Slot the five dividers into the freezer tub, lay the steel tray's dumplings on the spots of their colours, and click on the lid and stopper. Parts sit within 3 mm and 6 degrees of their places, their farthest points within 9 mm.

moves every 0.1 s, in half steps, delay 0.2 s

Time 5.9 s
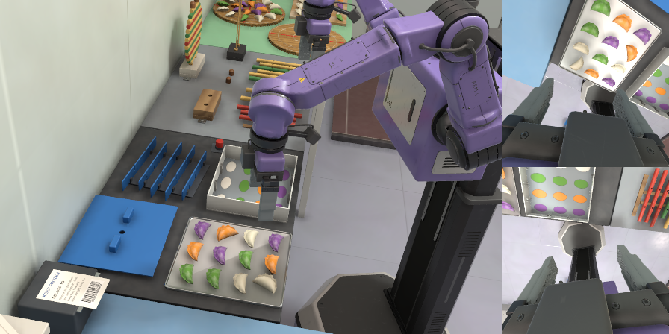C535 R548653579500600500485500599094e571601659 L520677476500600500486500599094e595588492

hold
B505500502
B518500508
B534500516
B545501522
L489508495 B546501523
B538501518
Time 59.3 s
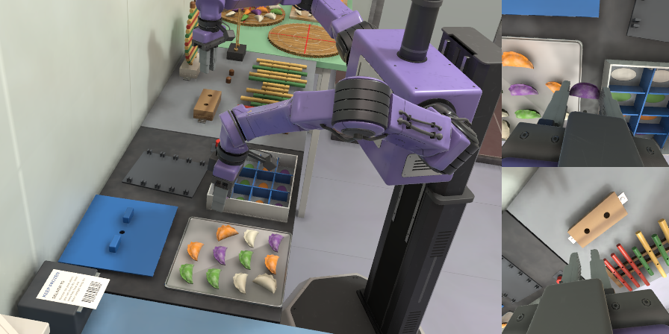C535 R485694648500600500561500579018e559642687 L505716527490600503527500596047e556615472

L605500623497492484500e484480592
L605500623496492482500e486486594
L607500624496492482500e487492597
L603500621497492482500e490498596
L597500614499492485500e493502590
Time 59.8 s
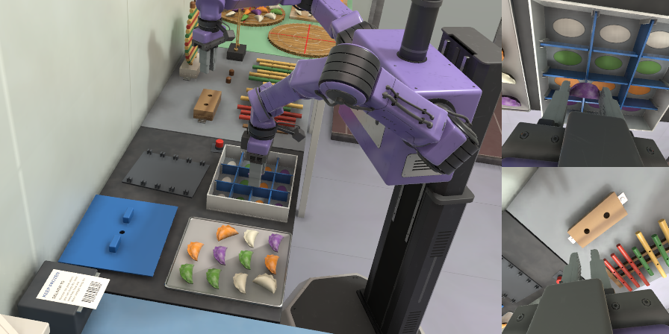C535 R485694648500600500561500579018e559642687 L526716552502600499521500598047e552611491

L583498599498494487500e497506579
L565498576499496489500
L544498550
L523500526501498496500
hold
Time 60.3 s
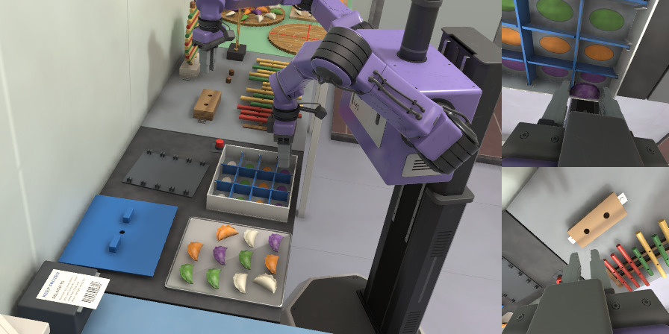C535 R485694648500600500561500579018e559642687 L543716572511599497517501598047e552611507

hold
hold
L498512499
L497524497501500498500
L497534497
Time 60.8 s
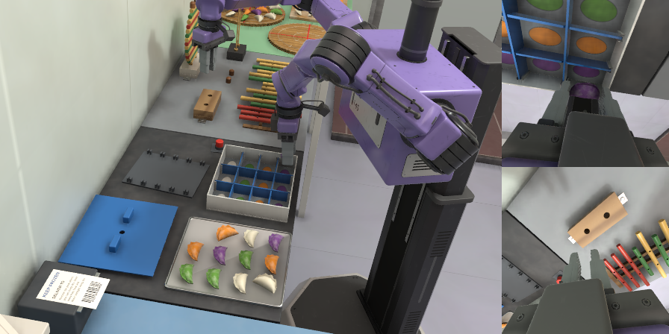C535 R485694648500600500561500579018e559642687 L544716573512599498517500599047e552612508

L497538497
L498540499
L500540500
L499538502
L497534501e489520509
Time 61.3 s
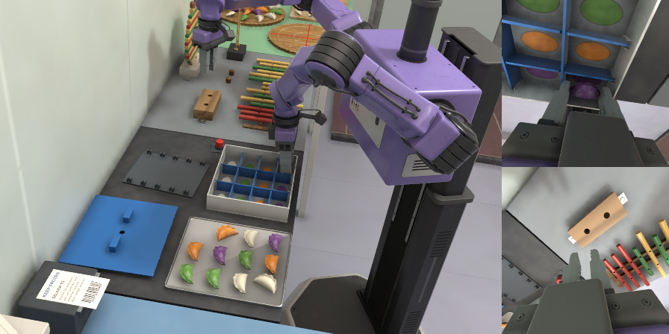C535 R485694648500600500561500579018e559642687 L543724573513599498517500599047e550616511

L498524499e492516506
L498510499502500501503e496508501
L500494500e501496496
L500482500e504490493
L500480500e504490493
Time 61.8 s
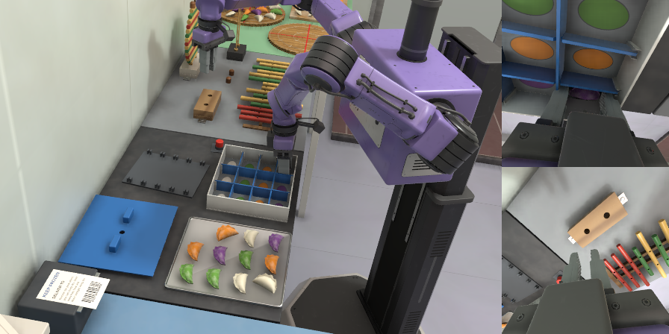C535 R485694648500600500561500579018e559642687 L543729573513599498517499599049e548618512

Le503494497
hold
hold
hold
hold
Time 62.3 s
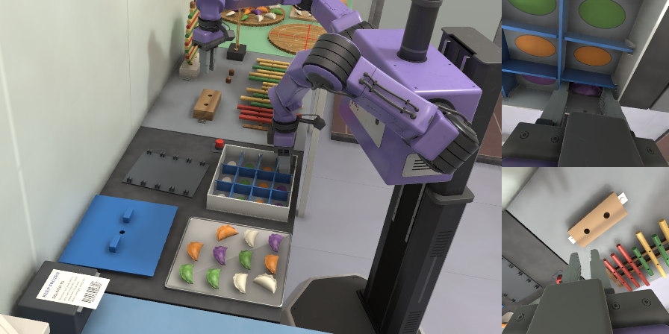C535 R485694648500600500561500579018e559642687 L543726573513599499517499599050e549617511

hold
L500484500
L501464498
L498442493e513472475
L495432484e514468463
L483440463e513472447
L474458439499500502509e512478437
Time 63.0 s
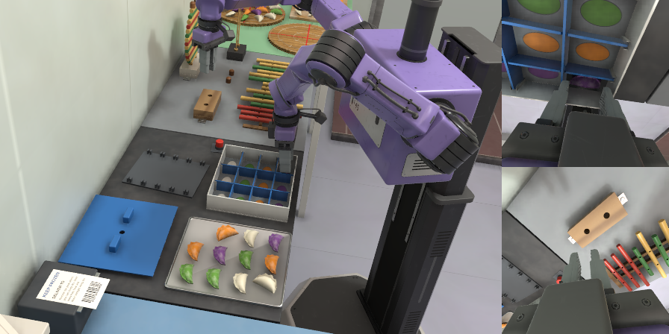C535 R485694648500600500561500579018e559642687 L543718572512599499517499599050e551613507

L461478413499498504500e512482424
L451492393499496508500e516484415
L443502380500494513500e520486408
L438506370501494515500
L437508365501494515500
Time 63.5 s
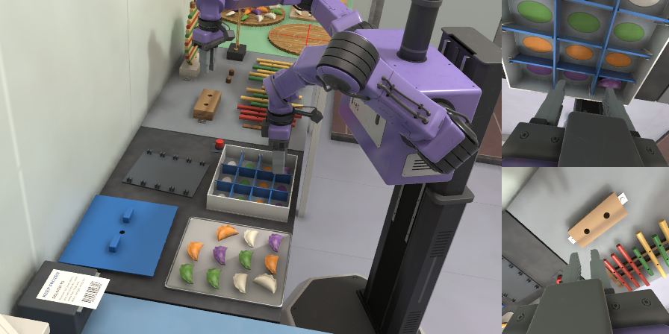C535 R485694648500600500561500579018e559642687 L535713555508600499515499599059e554609491

L436508363501494515500
L436508363501494515500e535504406
L434508362501494517500e539510408
L436508363501494517500e540516412
L436510363499494516500e542520419
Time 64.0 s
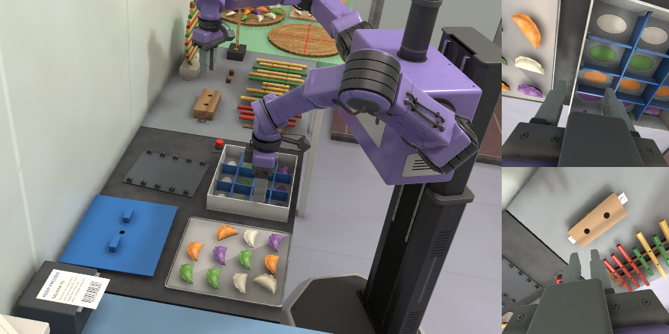C535 R485694648500600500561500579018e559642687 L521715526497600501511499599059e561609471

L437508365499494515500e540524425
L439512372499494515500e535528432
L445520385e523534444
L452532404e509538461
L465540434e494536479
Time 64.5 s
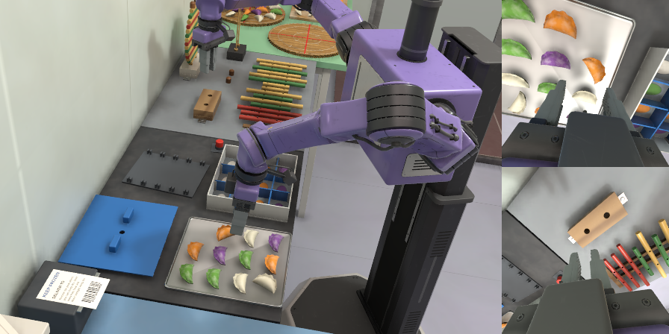C535 R485693648500600500561500579018e559642687 L508717499487599502507499600059e569614455

L476540463e488528492
L489528484e488518498
hold
hold
hold
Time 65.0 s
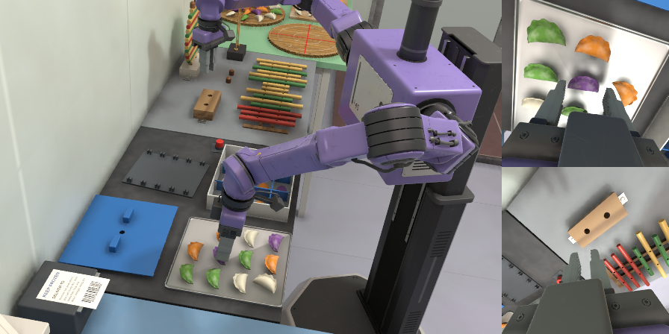C535 R485694648500600500561500579018e559642687 L504724490486599501507500600059e567620452

L498510499
L496520499
L496528501
L496528501
L497520501
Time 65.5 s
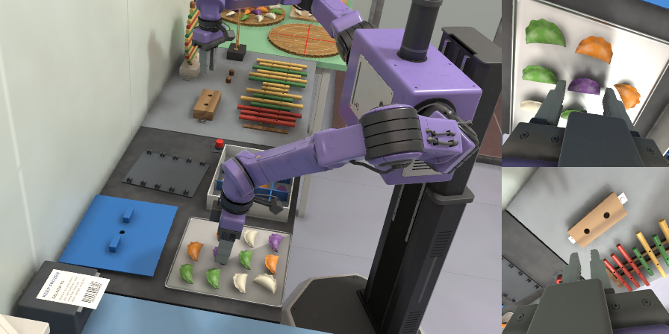C535 R485694648500600500561500579018e559642687 L503726490486599501507500600059e566621453

hold
hold
L500500500500498500497
hold
hold
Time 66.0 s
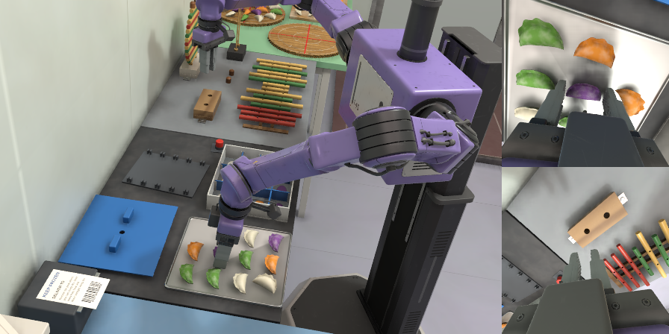C535 R485694648500600500561500579018e559642687 L503729490486599501506500600056e564622453

hold
hold
hold
L501500498500502500497
hold
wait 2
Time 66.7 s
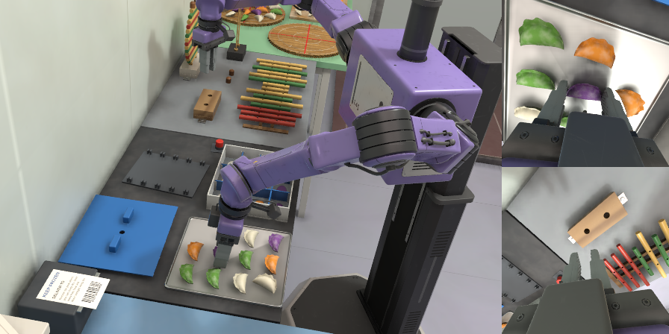C535 R485694648500600500561500579018e559642687 L503729490486599501506500600054e564622453

hold
hold
L500500500500500500497
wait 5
L500500500499498502497
hold
L500500500500500500500
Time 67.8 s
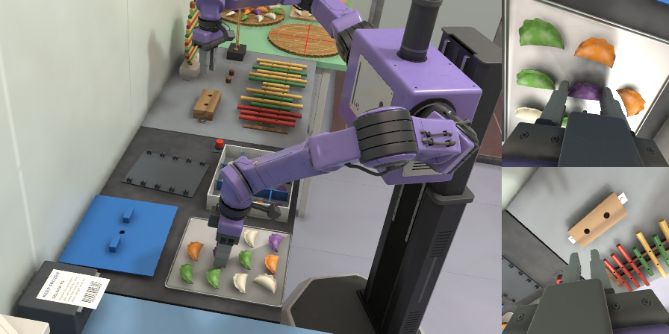C535 R485694648500600500561500579018e559642687 L503729490486599501507500600050e565622453

hold
hold
hold
hold
hold
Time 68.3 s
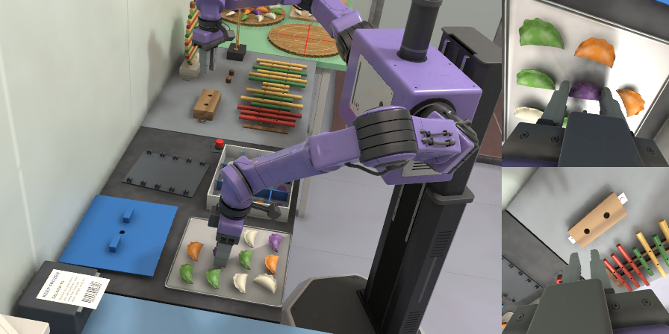C535 R485694648500600500561500579018e559642687 L503729490486599501506500600047e565622453

hold
L500500500500500500497
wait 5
L500484500
L501464503
L507444511e523474495
L513436523e525468500
L526444542e518466510
L536460563499500497500e505466523
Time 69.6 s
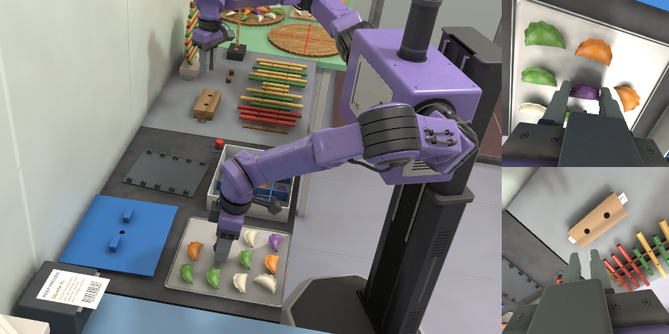C535 R485694648500600500561500579018e559642687 L503723491486599501506500600046e567618453

L551478586498502493500
L562490607498504487500
L572496621499508485500
L576500626499508483500e462480572
L578500629499508483500e460486575
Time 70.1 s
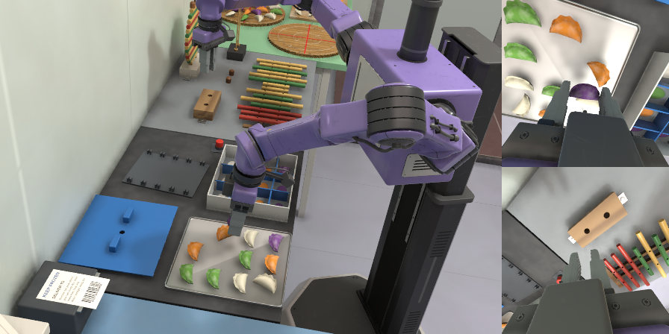C535 R485693648500600500561500579018e559642687 L512716507490600500508501600046e565611462

L579500629500506481500e460490582
L579502629500506481500e460494588
L579502629499508483500e462498591
L573500623499508485500e465506585
L567498610499506485500e471508581
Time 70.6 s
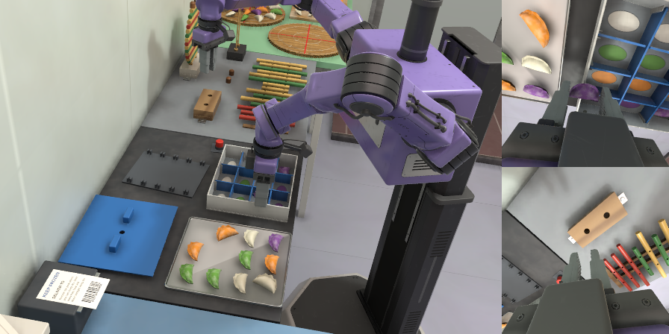C535 R485694648500600500561500579018e559642687 L528716534502600499513501599046e557608479

L551500586500504487500
L536500563501504490500
L520500536
hold
hold
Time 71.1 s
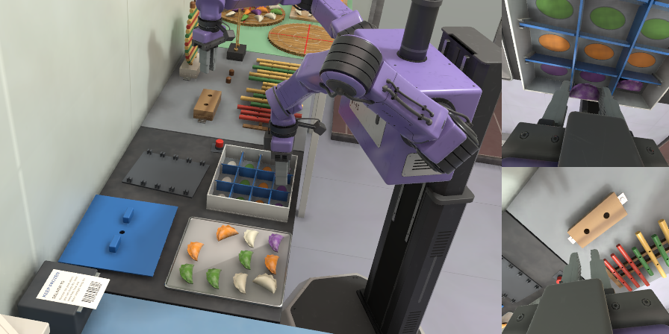C535 R485694648500600500561500579018e559642687 L540716553511599497517501599046e553609492

hold
L500512500
L500524500
L500534500
L500538500
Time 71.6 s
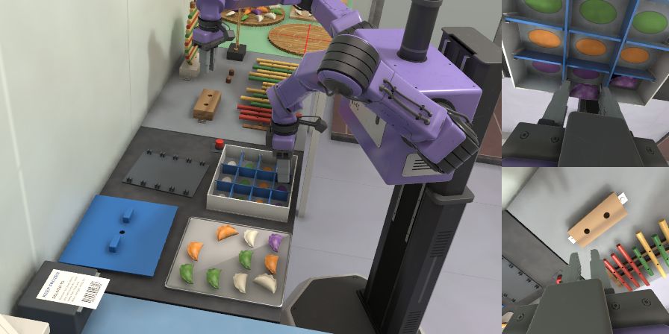C535 R485694648500600500561500579018e559642687 L540718554512599498517500598046e552610493

L500538500
L500540500e485522512
L498538499e486524510
L498532499e487522508
L498522499
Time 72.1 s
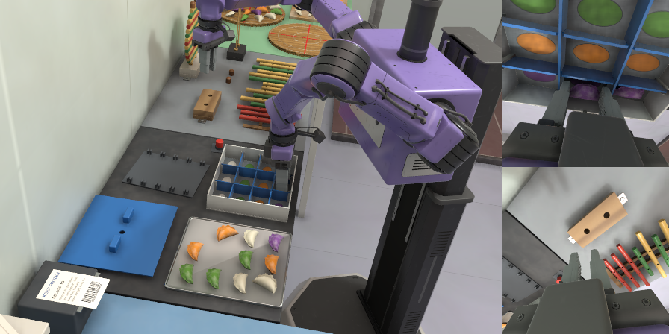C535 R485694648500600500561500579018e559642687 L540726554512599498517500599046e549614496

L500510500500500500503
L500496500
L500486500
L500484500500500500497
hold
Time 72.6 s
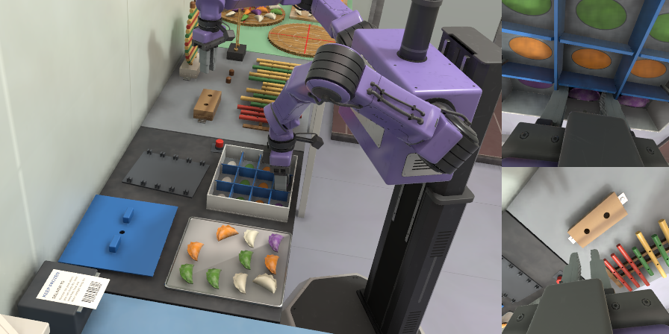C535 R485694648500600500561500579018e559642687 L540728554512599498517500598050e549616496

L500496500500500500509
hold
hold
hold
hold
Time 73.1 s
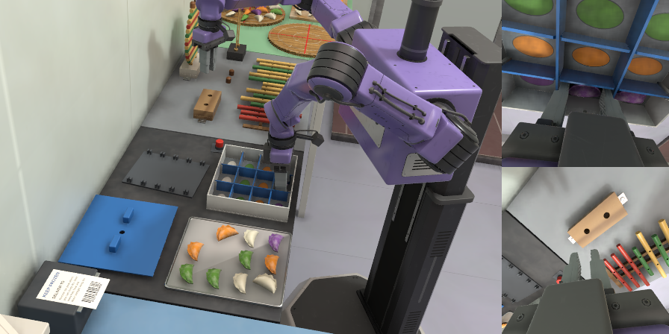C535 R485694648500600500561500579018e559642687 L540727554512599498517500598049e549615496

hold
L501484498
L501466498
L499444496
L500432487e526466466
L499438464499500502500e531468449
L497454438500502506510e535470433
